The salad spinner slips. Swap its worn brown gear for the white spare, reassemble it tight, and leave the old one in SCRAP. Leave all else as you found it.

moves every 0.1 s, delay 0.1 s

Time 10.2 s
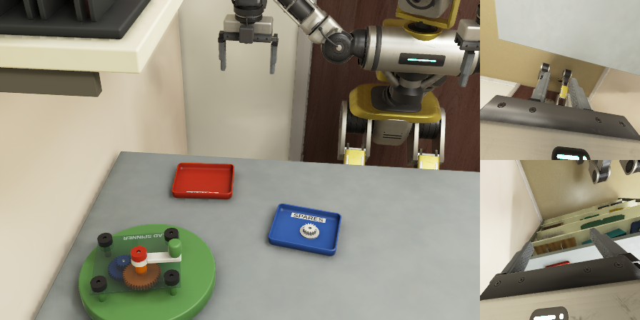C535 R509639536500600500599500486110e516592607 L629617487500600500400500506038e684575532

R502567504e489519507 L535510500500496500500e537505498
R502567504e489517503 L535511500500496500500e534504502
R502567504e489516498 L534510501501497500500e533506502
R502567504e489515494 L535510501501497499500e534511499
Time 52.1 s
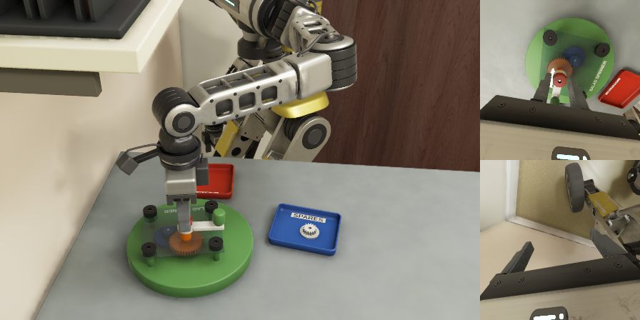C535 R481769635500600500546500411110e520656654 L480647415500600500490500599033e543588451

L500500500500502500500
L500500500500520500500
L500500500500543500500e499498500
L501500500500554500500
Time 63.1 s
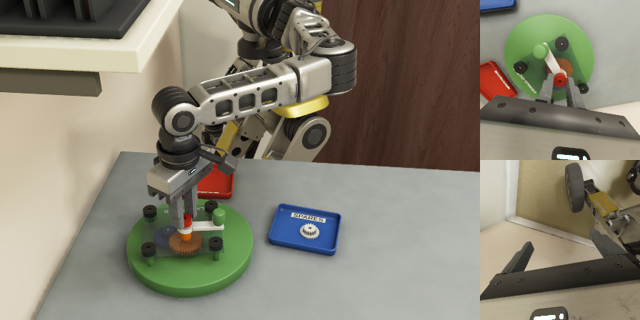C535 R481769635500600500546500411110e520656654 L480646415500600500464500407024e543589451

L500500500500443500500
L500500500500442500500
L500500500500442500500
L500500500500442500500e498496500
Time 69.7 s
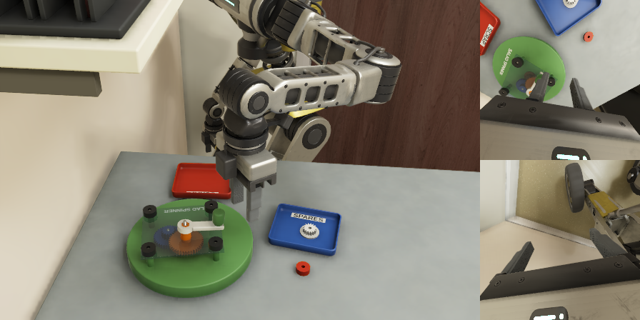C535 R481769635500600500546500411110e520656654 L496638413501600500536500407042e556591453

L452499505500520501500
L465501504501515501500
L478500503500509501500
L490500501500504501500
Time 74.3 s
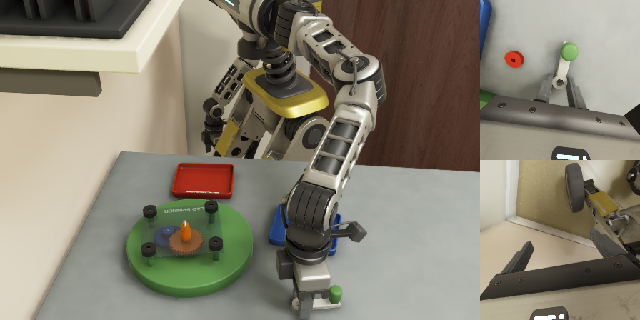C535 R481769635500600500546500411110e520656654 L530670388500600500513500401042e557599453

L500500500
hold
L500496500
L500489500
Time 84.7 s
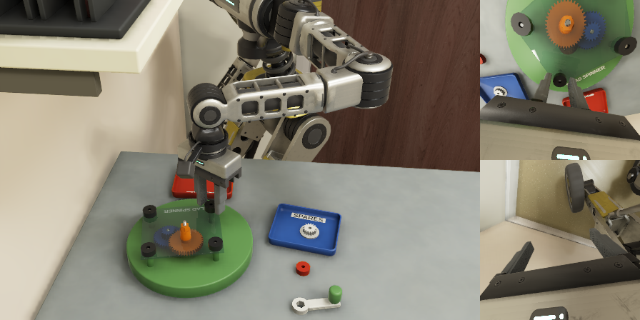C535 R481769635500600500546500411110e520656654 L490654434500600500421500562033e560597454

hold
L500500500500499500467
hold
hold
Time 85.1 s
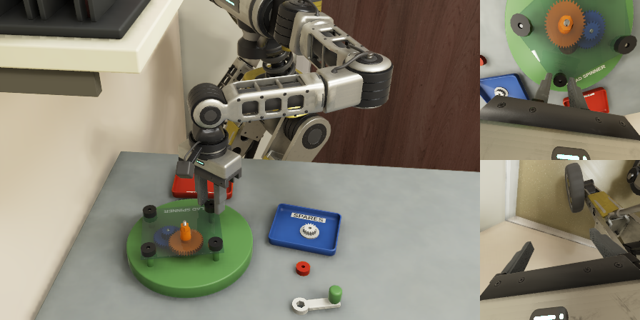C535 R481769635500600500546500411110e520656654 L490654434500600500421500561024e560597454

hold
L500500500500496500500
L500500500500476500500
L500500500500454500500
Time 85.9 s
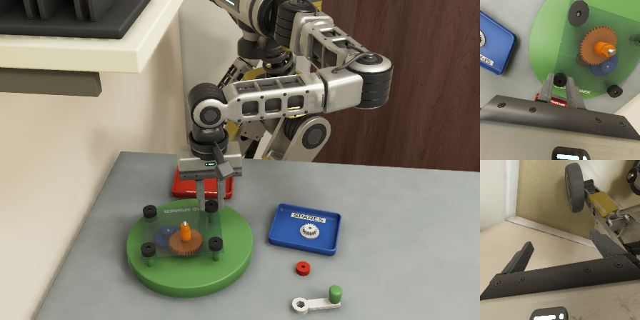C535 R481769635500600500546500411110e520656654 L490654434500600500406500466024e560597454

L500500500500442500500
Re500500500 L500500500500442500500e499496500
L500500500500443500500
L500500500500442500500
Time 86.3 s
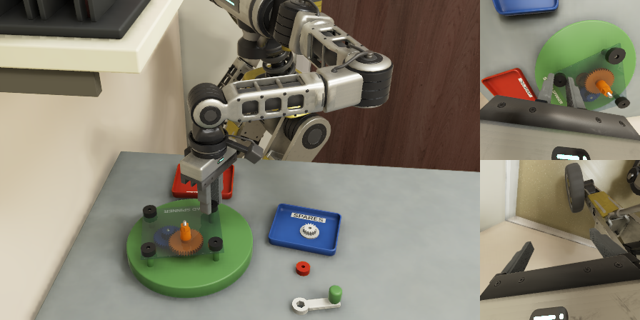C535 R481769635500600500546500411110e520656654 L490654434500600500476500403024e560596454

L500500500500442500500
L500500500500442500500
L500500500500442500500
L500500500500443500500
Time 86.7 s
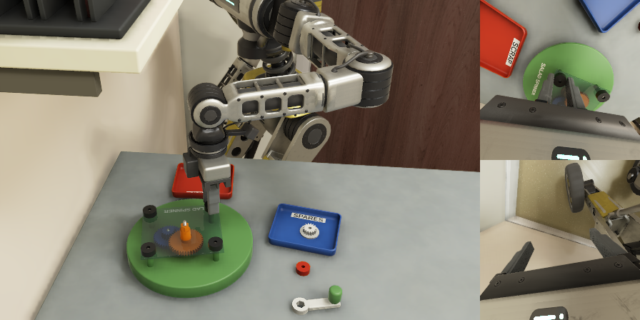C535 R481769635500600500546500411110e520656654 L490654434500600500550500414024e560597454

L500500500500443500500
L500500500500442500500
L500500500500442500500
L500500500500442500500
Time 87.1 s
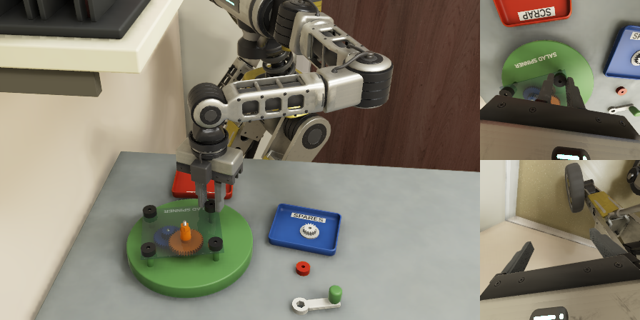C535 R481769635500600500546500411110e520656654 L490654434500600500600500494024e560597454

L500500500500442500500
L500500500500443500500
L500500500500443500500
L500500500500442500500
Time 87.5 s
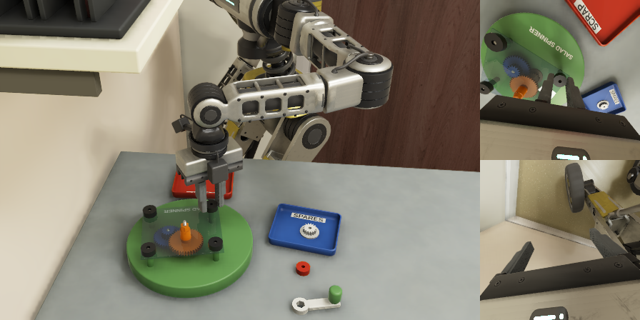C535 R481769635500600500546500411110e520656654 L490654434500600500577500564024e560597454

L500500500500442500500
L500500500500446500500
L500500500500467500500
L500500500500489500500
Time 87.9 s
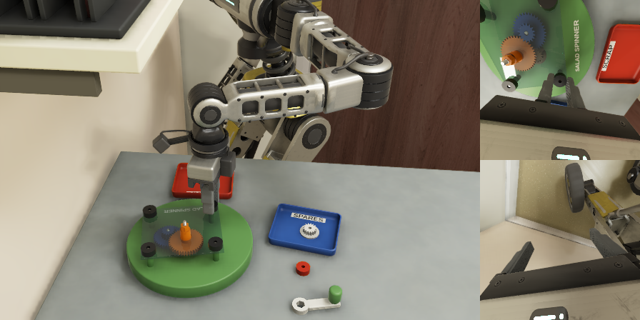C535 R481769635500600500546500411110e520656654 L490654434500600500515500599024e560598454

L500500500500498500500
hold
hold
L500500500500500500510
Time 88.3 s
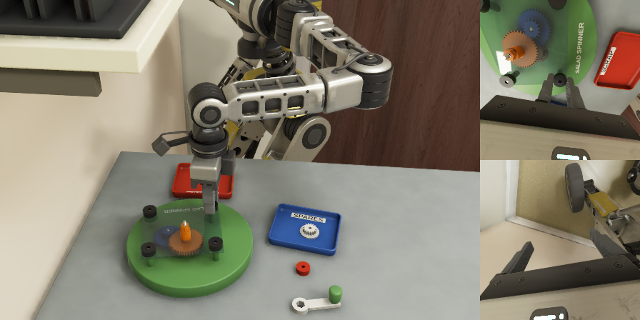C535 R481769635500600500546500411110e520656654 L490654434500600500513500599025e560598454

L500500500500500500509
hold
hold
L500500500500504500500
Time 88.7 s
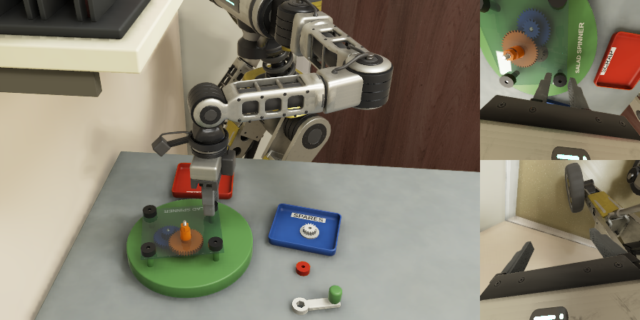C535 R481769635500600500546500411110e520656654 L490654434500600500513500599033e560598454

L500500500500524500500
L500500500500546500500
L500500500500556500500
L500500500500557500500
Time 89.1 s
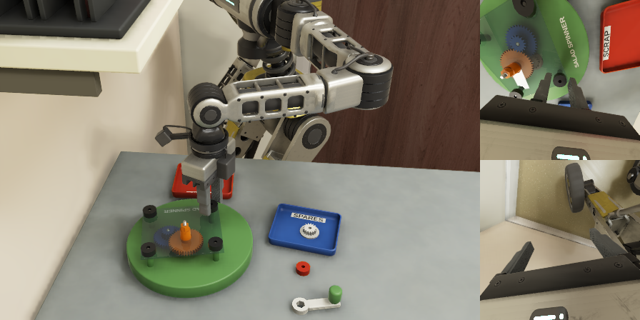C535 R481769635500600500546500411110e520656654 L490654434500600500573500568033e560598454

L500500500500558500500
L500500500500558500500
L500500500500557500500
L500500500500557500500
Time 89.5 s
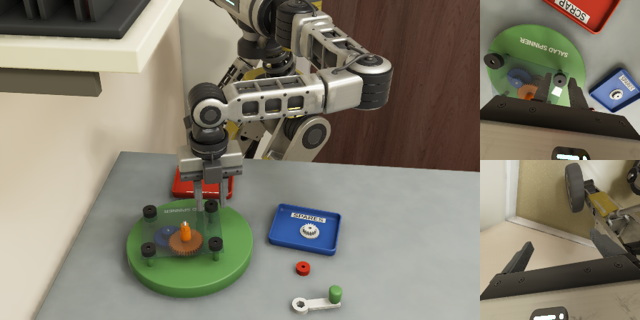C535 R481769635500600500546500411110e520656654 L490654434500600500600500499033e560598454

L500500500500558500500
L500500500500558500500
L500500500500558500500
L500500500500557500500
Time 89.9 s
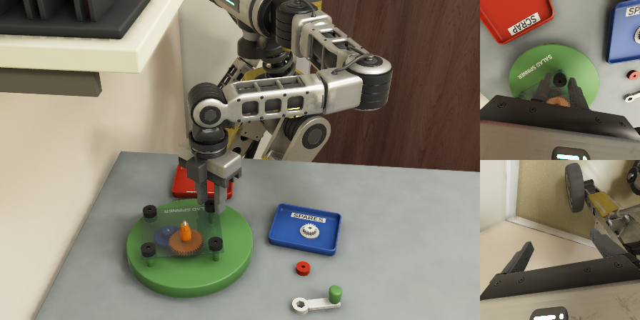C535 R481769635500600500546500411110e520656654 L490654434500600500563500423033e560598454

L500500500500557500500
L500500500500558500500
L500500500500558500500
L500500500500557500500
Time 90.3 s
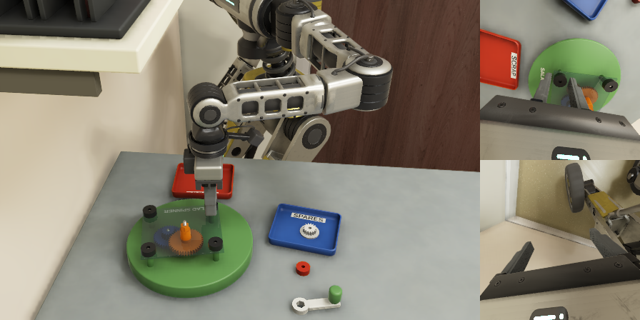C535 R481769635500600500546500411110e520656654 L490654434500600500481500402033e560598454

L500500500500557500500
Re500500500 L500500500500558500500e500496500
L500500500500558500500
L499499499500558500500
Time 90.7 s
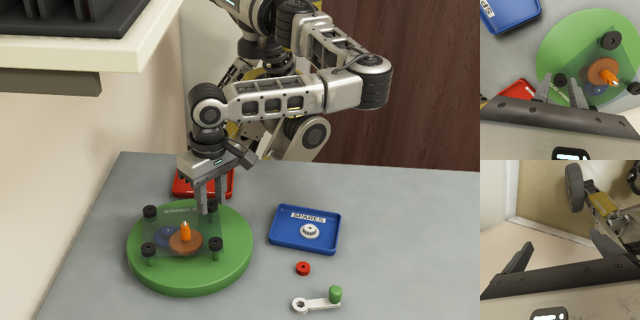C535 R481769635500600500546500411110e520656654 L490654434500600499413499451033e560597454

L501501500501558499500
L500501500500558500500
L500500500500557500500
L500500500500553500500
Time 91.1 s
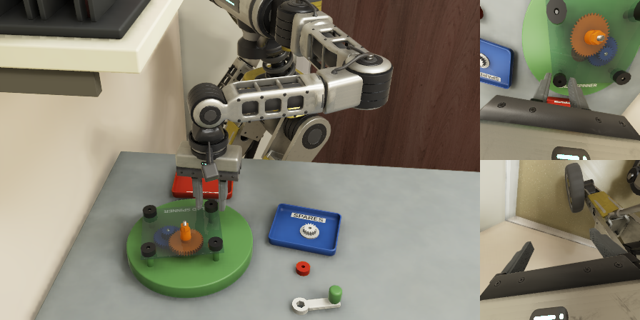C535 R481769635500600500546500411110e520656654 L490654434500600500410500544033e560598454

L500500500500534500500
hold
hold
hold
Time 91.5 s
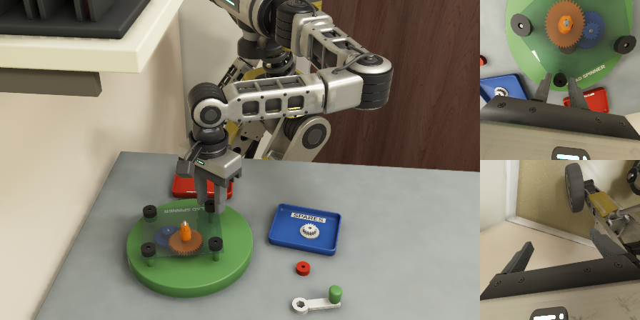C535 R481769635500600500546500411110e520656654 L490654434500600500421500561033e560598454

L500500500500500500467
hold
hold
hold
L500500500500487500500
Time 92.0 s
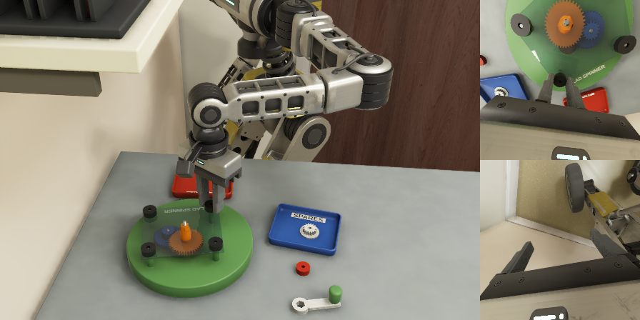C535 R481769635500600500546500411110e520656654 L490654434500600500421500561024e560598454

L500500500500464500500
L500500500500448500500
L500500500500443500500
L500500500500442500500
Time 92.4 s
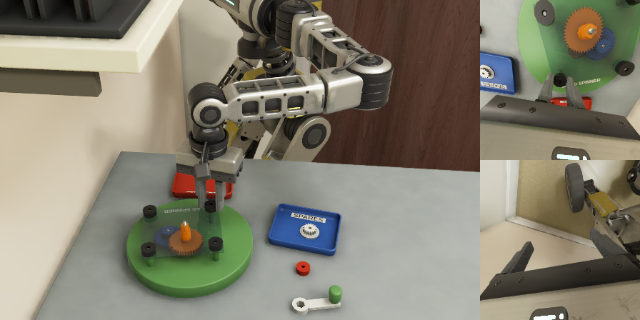C535 R481769635500600500546500411110e520656654 L490654434500600500400500498024e560598454

L500500500500442500500
L500500500500443500500
L500500500500443500500
L500500500500442500500
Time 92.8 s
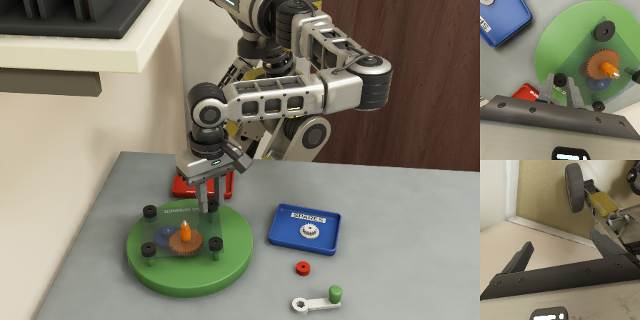C535 R481769635500600500546500411110e520656654 L490654434500600500437500422024e560598454

L500500500500442500500
L500500500500442500500
L500500500500442500500
L500500500500443500500
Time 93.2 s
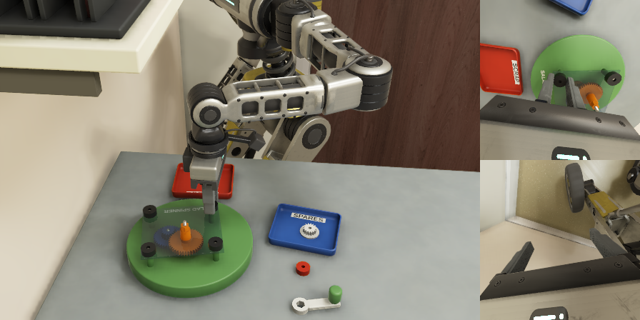C535 R481769635500600500546500411110e520656654 L490654434500600500520500402024e560598454

Re500500500 L500500500500443500500e500496500
L500500500500442500500
L500500500500441500500
L500500500500442500500
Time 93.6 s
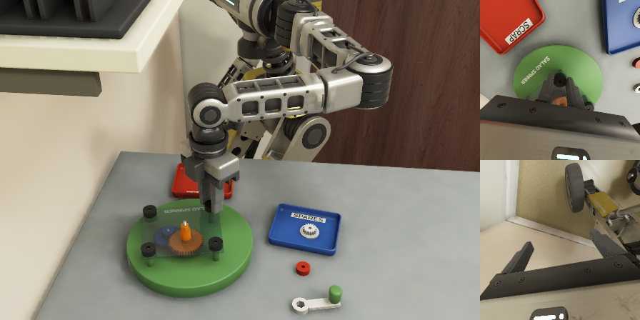C535 R481769635500600500546500411110e520656654 L490654434500600500582500443024e560598454

L500500500500443500500
L500500500500443500500
L500500500500442500500
L500500500500442499500
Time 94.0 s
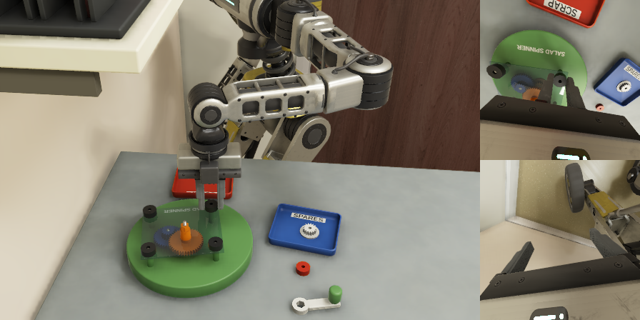C535 R481769635500600500546500411110e520656654 L490654434500600500593500536024e560598454

L500500500500442499500
L500500500500442500500
L500499500500443500500
L500500500500456500500
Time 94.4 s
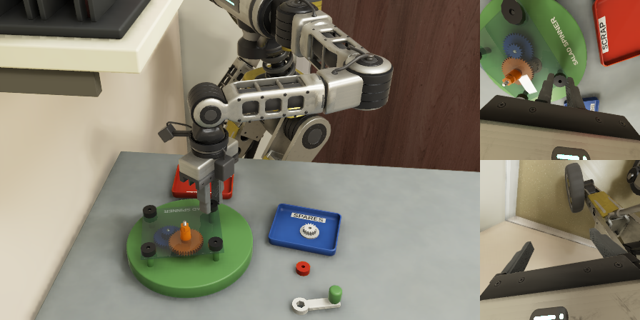C535 R481769635500600500546500411110e520656654 L490654434500600500532500595024e560598454

L500500500500478500500
hold
hold
L500500500500500500510
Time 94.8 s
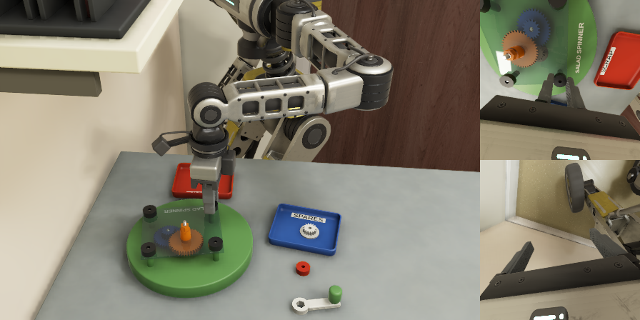C535 R481769635500600500546500411110e520656654 L490654434500600500513500599024e560598454

L500500500500500500509
L500500500500504500500
L500500500500525500500
L500500500500546500500
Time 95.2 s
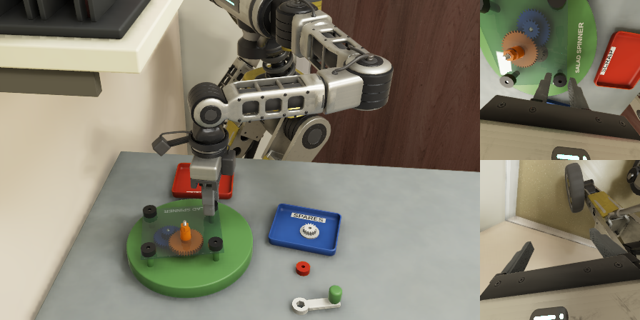C535 R481769635500600500546500411110e520656654 L490654434500600500529500596033e560598454

L500500500500555500500
L500500500500557500500
L500500500500558500500
L500500500500558500500
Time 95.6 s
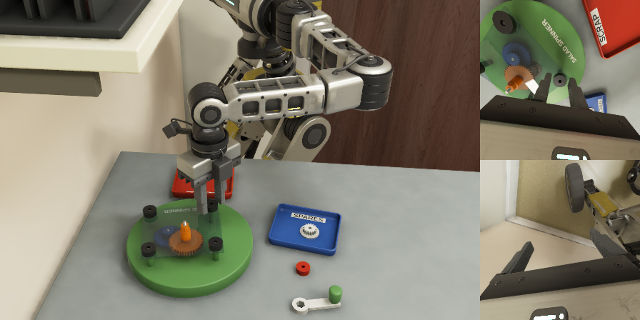C535 R481769635500600500546500411110e520656654 L490654434500600500591500541033e560598454

L500500500500558500500
L500500500500558500500
Re500500500 L500500500500557500500e499496500
L500500500500557500500
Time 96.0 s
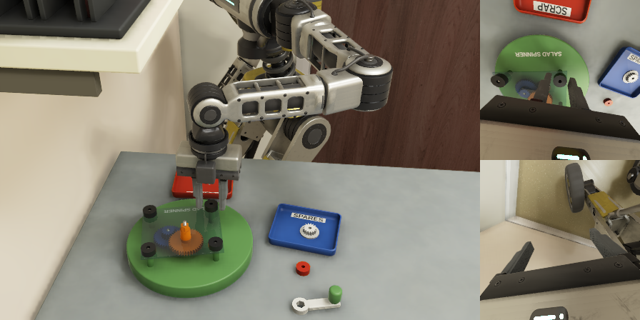C535 R481769635500600500546500411110e520656654 L490654434500600500590500457033e559598454

L499499500500558500500
L500501500500558500500
L500500500500558500500
L500500500500558500500
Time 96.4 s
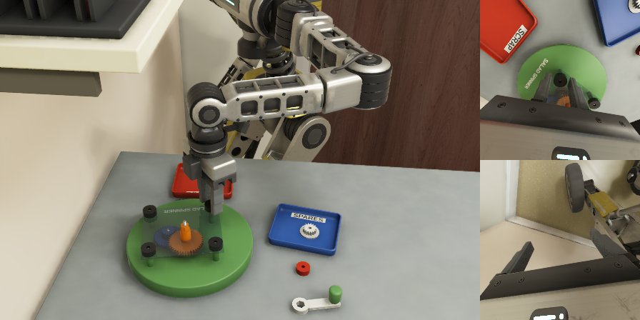C535 R481769635500600500546500411110e520656654 L490654434500600500535500406033e559598454

L500500500500557500500
L500500500500557500500
L501500500500558500500
L500500500501558500500
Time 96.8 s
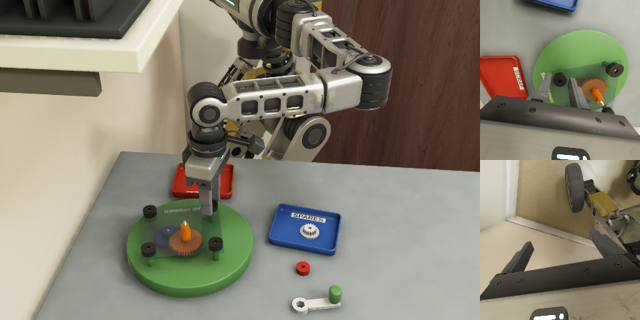C535 R481769635500600500546500411110e520656654 L490654434500600500442500419033e560598454

L500500500501557500500
L500500500500557500500
L500500500500558500500
L500500500500558500500
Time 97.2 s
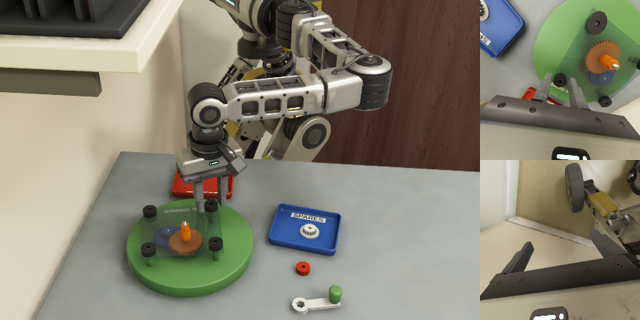C535 R481769635500600500546500411110e520656654 L490654434500600500402500481033e560598454

L500500500500557500500
L500500500500553500500
L500500500500534500500
hold
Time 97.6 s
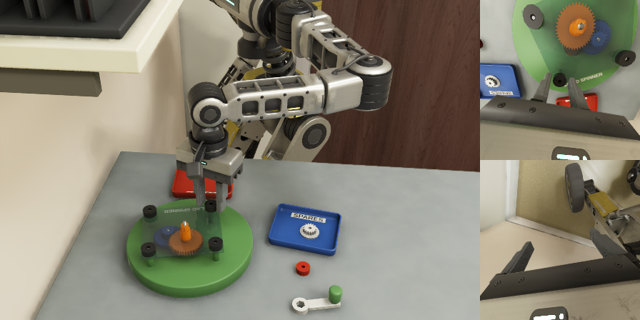C535 R481769635500600500546500411110e520656654 L490654434500600500418500558033e560598454

hold
hold
L500500500500500500467
hold
